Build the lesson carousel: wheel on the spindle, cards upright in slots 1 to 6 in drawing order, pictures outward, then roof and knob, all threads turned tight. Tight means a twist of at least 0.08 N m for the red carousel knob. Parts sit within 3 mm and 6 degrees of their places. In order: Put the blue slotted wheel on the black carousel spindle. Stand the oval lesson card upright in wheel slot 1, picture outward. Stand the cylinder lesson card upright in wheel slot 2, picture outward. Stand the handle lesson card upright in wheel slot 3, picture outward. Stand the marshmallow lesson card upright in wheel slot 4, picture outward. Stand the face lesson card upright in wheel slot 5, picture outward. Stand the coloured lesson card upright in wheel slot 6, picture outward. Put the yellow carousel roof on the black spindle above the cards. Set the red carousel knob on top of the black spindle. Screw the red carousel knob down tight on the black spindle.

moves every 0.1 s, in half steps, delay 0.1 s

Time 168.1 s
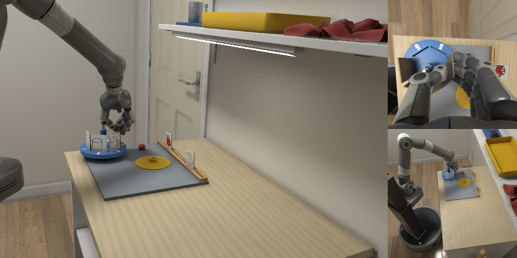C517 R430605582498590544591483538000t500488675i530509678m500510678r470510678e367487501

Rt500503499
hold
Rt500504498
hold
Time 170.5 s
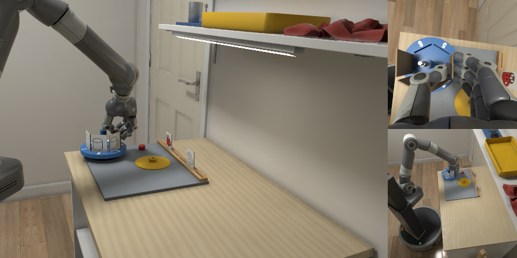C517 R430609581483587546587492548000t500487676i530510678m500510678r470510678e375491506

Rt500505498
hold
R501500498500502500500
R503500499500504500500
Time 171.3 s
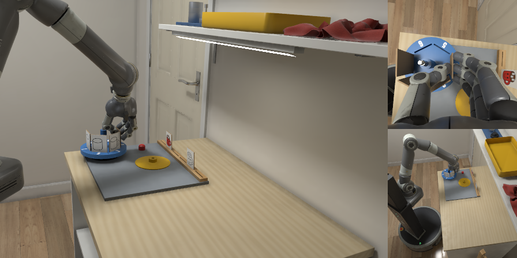C517 R431609581485587547589492545000t500487676i530509678m500510678r470510678e374490506

R502500496500504500500
R503500497500504500500
R501500498
hold
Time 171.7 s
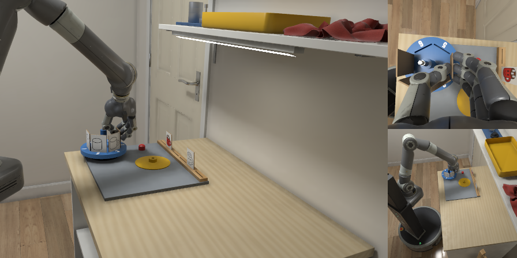C517 R431609580486587547591492542000t500487676i530509678m500510678r470510678e374490505

hold
R502500501
hold
R502500501
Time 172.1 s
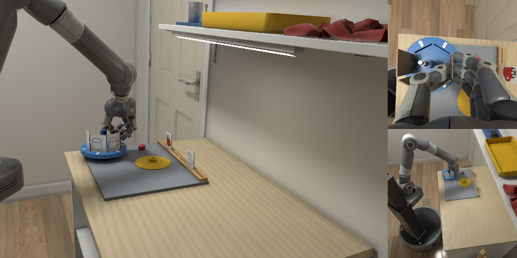C517 R431609580486587547591492542000t500487676i530509678m500510678r470509678e374490505

hold
hold
hold
R502500501
hold
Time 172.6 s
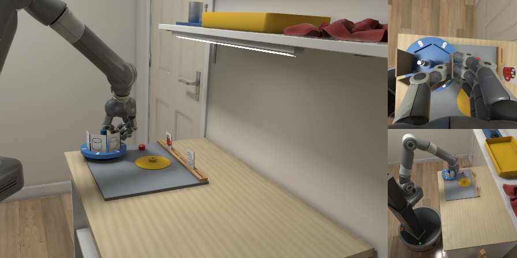C517 R431609580486587547591492542000t500487676i530510678m500510678r470509678e374490505

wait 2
Rt500503499i500499499m500498499r500499500
Rt500501500i500499500m500499500r500499500
Rt500498500i500501500m500502500r500502500
Rt500497500i500503500m500503500r500503500
Rt500496500i500504500m500504500r500505500
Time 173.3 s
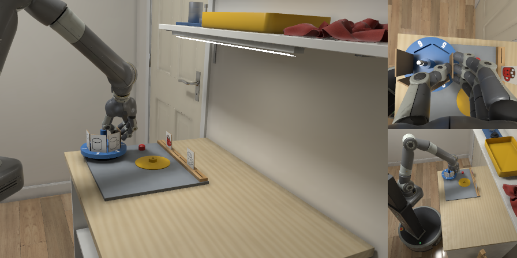C517 R431609580486587547591492542003t500485676i530511678m500511678r470510678e374490505

Rt500495500i500506500m500505500r500506500
hold
Rm500503500
hold
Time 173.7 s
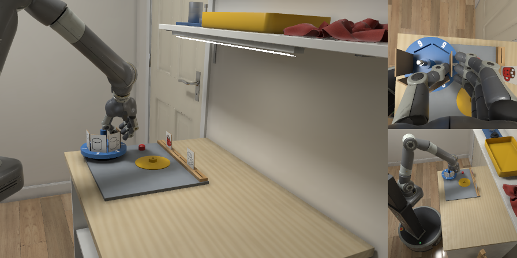C517 R432609580486587547591492542011t500481676i530516678m500516678r470516678e374490505

hold
hold
hold
R500478500
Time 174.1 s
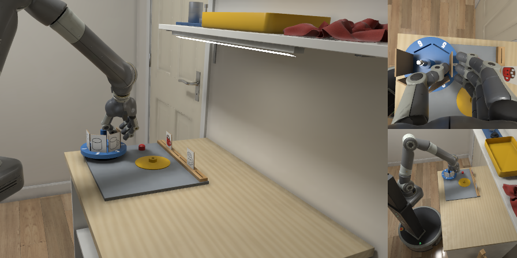C517 R431609580486587547591492542013t500481676i530517678m500517678r470516678e374490505

R503454499500504500500t500499500i500501500m500501500r500502500
R512444492499516506500
R523448488496530516500
R539468480494548525500
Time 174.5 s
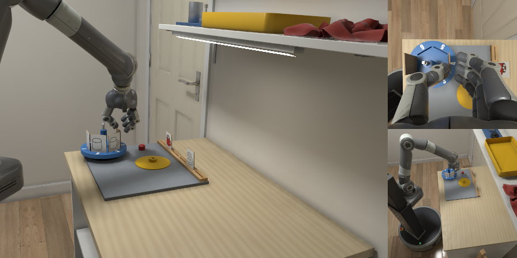C517 R435597578488587548597500525015t500480676i530518678m500518678r470518678e371488500

R550492474493564532500
R556504471492572534500e510512524
R556504470493572536500
R556504471493572536500
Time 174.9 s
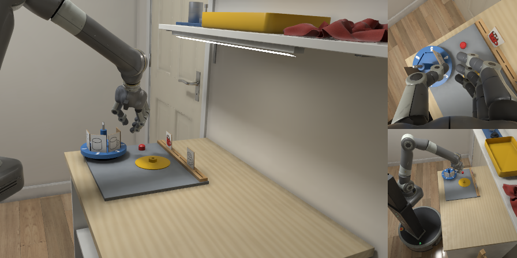C517 R446598572490587549595523478015t500480676i530518678m500518678r470518678e373490504

R558504470494572534500
R556504470496572535500
R556502470498572536500
R556504470498570536500
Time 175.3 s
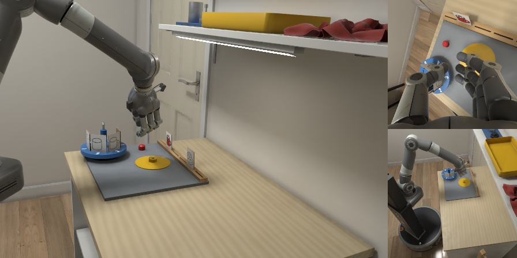C517 R459598565494586551558544432015t500480676i530518678m500518678r470518678e378493510

R556504471498570536500
R555502469497570538500
R556502470499572539500
R556504470500572537500
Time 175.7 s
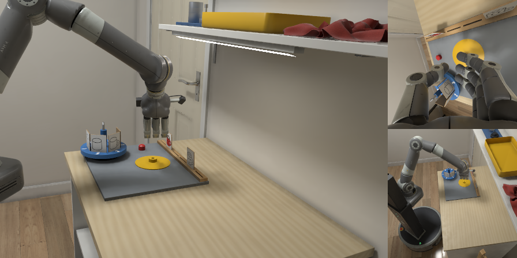C517 R471599559497585552499552415015t500480676i530518678m500518678r470518678e384498516

R556504470500570537500
R555502469501570538500
R556504471503570538500
R556504471503570538500e538540529
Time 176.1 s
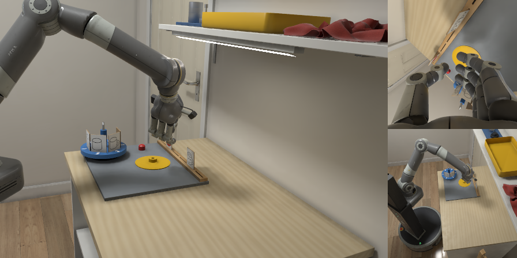C517 R484600552500584554441543432015t500480676i530518678m500518678r470518678e392505521

R557506472503568538500
R562516483504556532500
R567524496503542523500
R555526508501524513500
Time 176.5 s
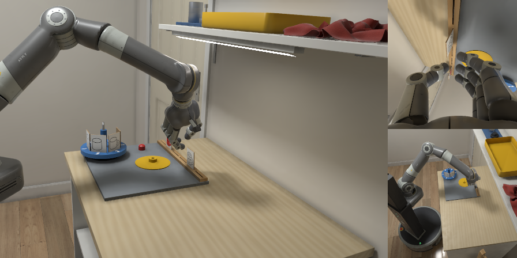C517 R498603548503583555409525467015t500480676i530518678m500518678r470518678e403516526

R536522513500510504500
R517512507
hold
R500498500
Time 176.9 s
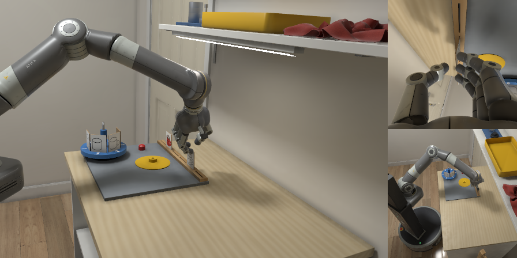C517 R503606549503583555407523471015t500480676i530518678m500518678r470518678e407521527

hold
hold
hold
R500520500t500501500i500499500m500499500r500499500
R500540500t500505500i500495500m500496500r500497500
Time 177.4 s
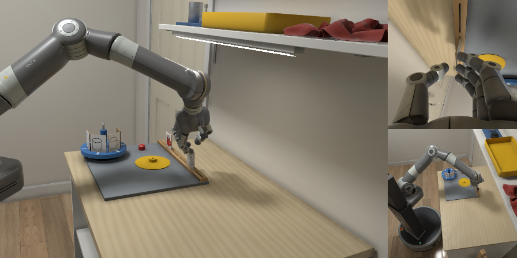C517 R503609549503583555407523471014t500480676i530517678m500517678r470518678e407521528

R500546500t500506500m500495500r500496500
R498540499t500506500i500495500m500495500r500496500
R498524499t500506500i500494500m500495500r500496500
Rt500506500i500495500m500495500r500496500
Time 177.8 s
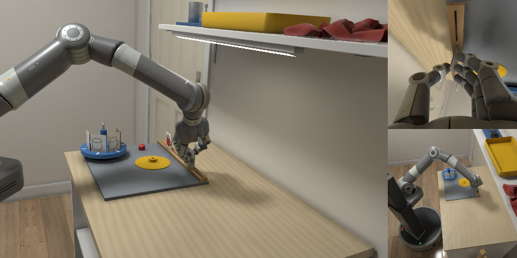C517 R503616549503583555407523471003t500486676i530512678m500512678r470514678e409525529

Rt500503500i500495500m500499500r500496500
Rt500500499i500499499r500496500
Rt500504498i500497499m500498499r500499500
Rt500508497i500496498m500496499r500499499
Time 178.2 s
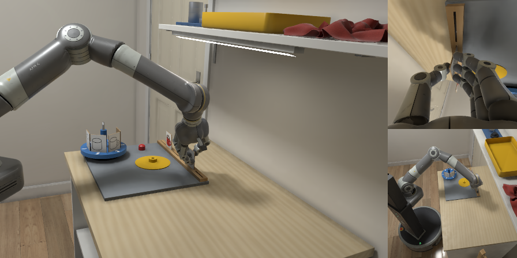C517 R503616549503583555407523471002t500486677i530510679m500511678r470512678e409525529

R500496500t500509497
R500478500m500496499r500498499
R498458499499498497500t500507497
R485450494498486488500
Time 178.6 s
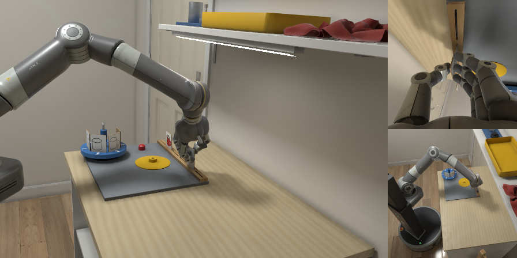C517 R502610549504584555408525469000t500489676i530510678m500511679r470512678e408522528

R469452485495472476500i500496499m500495498r500497499
R447456475490454463500
R431464473485440453500
R427472487483434447500
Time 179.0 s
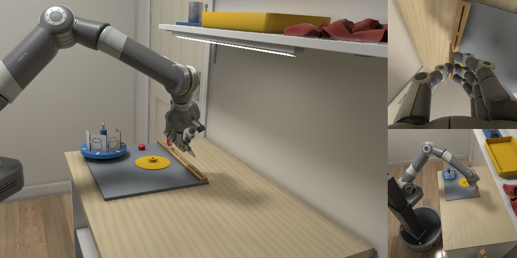C517 R490601544511586550438546436000t500489676i530509678m500511679r470512678e394508523

R428480506481432448500e412440471
R431488534477430451500
R435494555477430453500
R438496565474430454500
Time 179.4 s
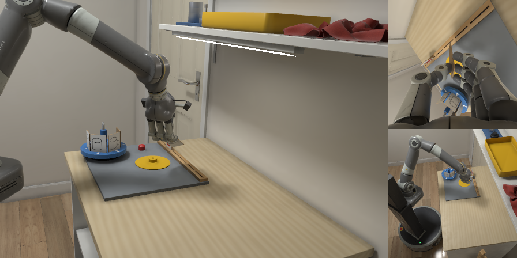C517 R475598553519588544500544410000t500489676i530509678m500511679r470512678e375496517

R439496567474430454500
R436496568473430456500
R437498567470430457500
R439496567470430459500
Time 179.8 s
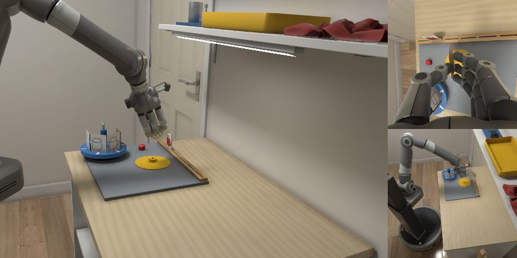C517 R464598566527589537553519417000t500489676i530509678m500511679r470512678e362491512

R439498567467430460500
R439496567466430462500
R437496567464430463500
R437498567463432465500
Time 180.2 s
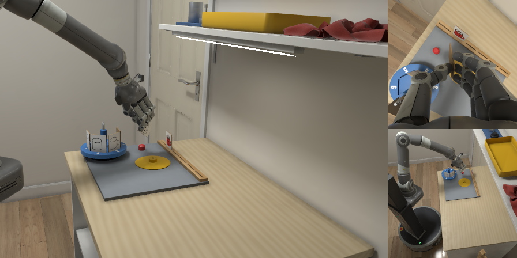C517 R448597583536589529590474466000t500489676i530509678m500511679r470512678e352491512

R439498567459432468500
R439498567459430469500
R437498567459430469500
R437498562456432470500t500505498m500494497r500496498
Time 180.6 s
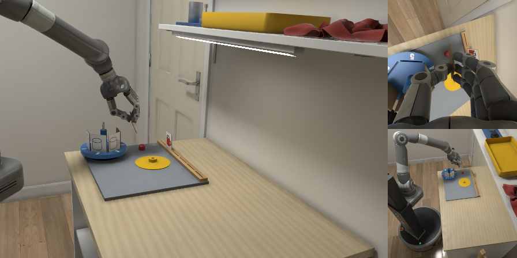C517 R436596596543588523586453520000t500489676i530509678m500511679r470512678e343494518

R435498555453434471500
R429500533453432473500e452514510
R426500505452432475500e454504491
R434504481449434476500e466494477
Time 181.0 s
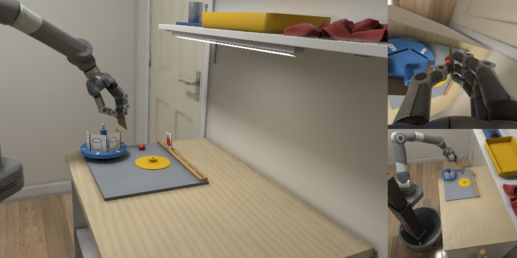C517 R421596604551585516549457575000t500489676i530509679m500511678r470511677e333497520

R452514464448438478500
R474520459454444480500
R490524457461454485500
R496526468475472492500
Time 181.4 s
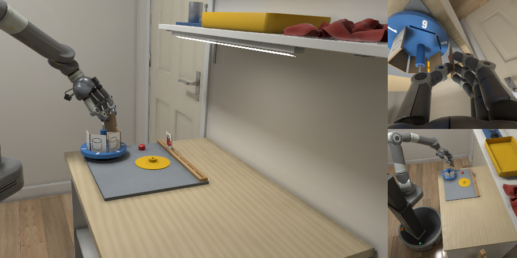C517 R414601594558581509503487599000t500489676i530509679m500511678r470511677e330495515

R501526483488488497500
R499516493
hold
R500500500500502500500
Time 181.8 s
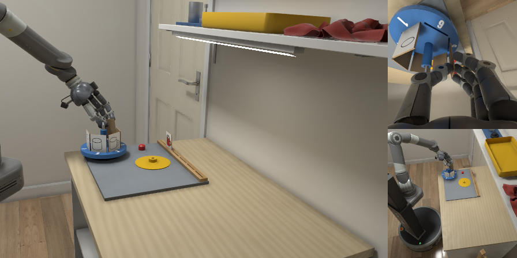C517 R414603593558581508500490599000t500489676i530509679m500511678r470511677e330495515

hold
R500502500
R500504496501500503500
R499508493504500506500
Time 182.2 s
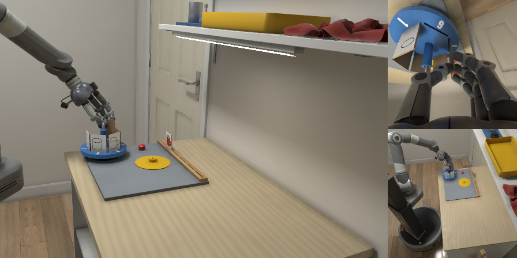C517 R414604592558581508500490599000t500489676i530509679m500511678r470511677e330495515

R501508494504500506500
R501508494504498506500
hold
hold
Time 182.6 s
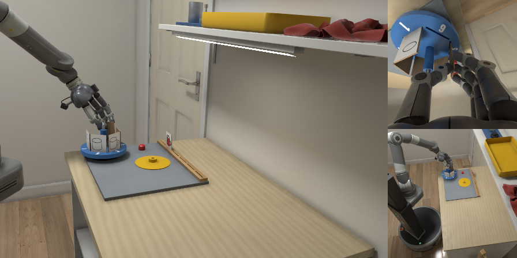C517 R414606591554583511500487599000t500489676i530509679m500511678r470511677e332494514

hold
hold
R500506500
R500510500
R498508499
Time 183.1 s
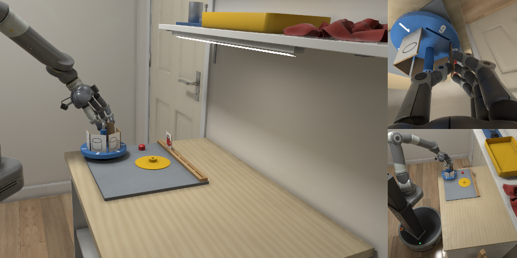C517 R413607591554583511500487599000t500489676i530509679m500511678r470511677e332494514

R496502498
R500502500500500504500
R506506501500500511500
R509508499501500513500
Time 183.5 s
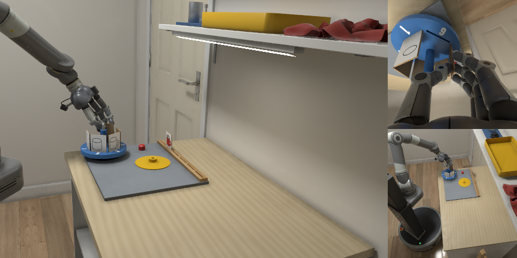C517 R414608591550586511501487599000t500489676i530509679m500511678r470511677e335494514

R506506501498508510500
R503504503491518507500
R500506504492514503500
R502504501497506501500
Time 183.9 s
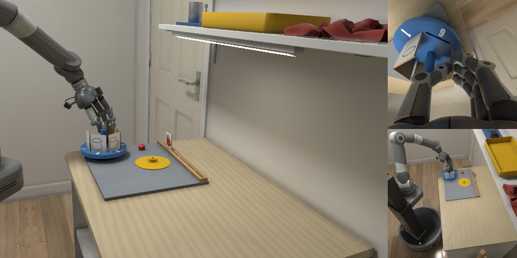C517 R414610592547588503510491599000t500489676i530509678m500511678r470512677e337496519

hold
hold
hold
R499498502
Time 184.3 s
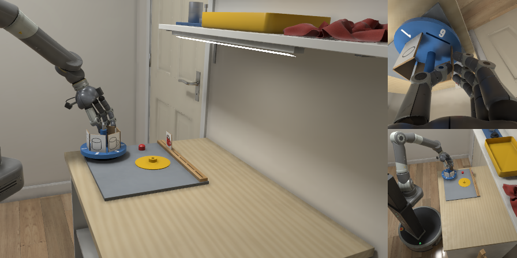C517 R415609591547588503510491599000t500489676i530509678m500511678r470512677e337496519

hold
hold
R500500500
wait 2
Rt500503499i500499499m500497499r500499500
Rt500501500i500500501m500500501r500499500
Rt500498500i500502500m500502500r500502500
Rt500497500i500503500m500503500r500503500
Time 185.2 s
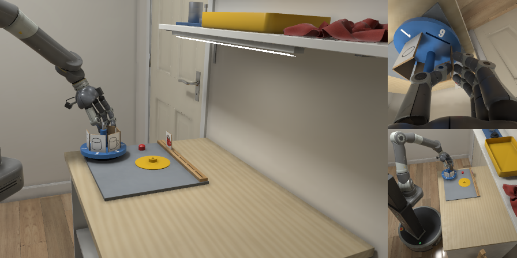C517 R414609592547588503510491599000t500488676i530509679m500511679r470512678e337496519

Rt500496499i500504499m500504499r500504499
Rt500494500i500508500m500505500r500506500
Rt500495500i500506500r500503501
Rm500502500r500501501
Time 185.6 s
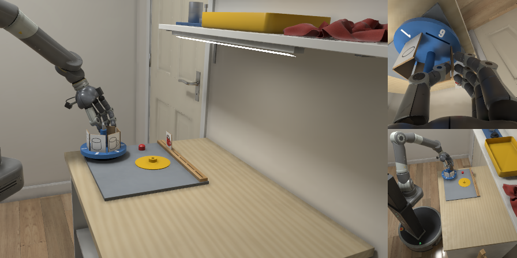C517 R414609592547588503510491599011t500482676i530516678m500516678r470518678e337496519

hold
hold
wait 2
Rt500506500i500494500m500495500r500495500
hold
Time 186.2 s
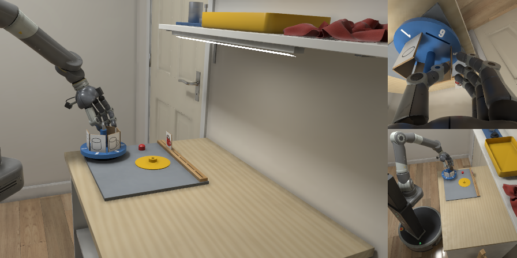C517 R414609592547588503510491599009t500483676i530515679m500515678r470515678e337496519

Rt500506500i500494500m500495500r500495500
Rt500506500i500494500m500495500r500495500
Rt500505500i500495500m500495500r500495500
Rt500501500i500499500m500498500r500499500
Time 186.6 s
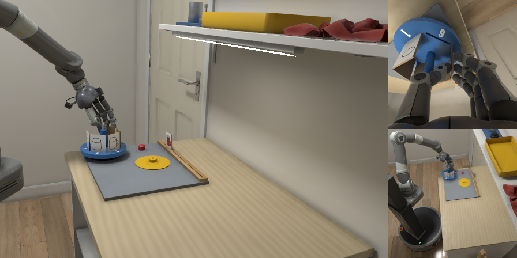C517 R414609592547588503510491599000t500487677i530509679m500511679r470511679e337496519

Rt500504498i500499499m500499499r500499499
Rt500505497r500499498
Rt500506498i500497499m500497499r500496499
Rm500496499
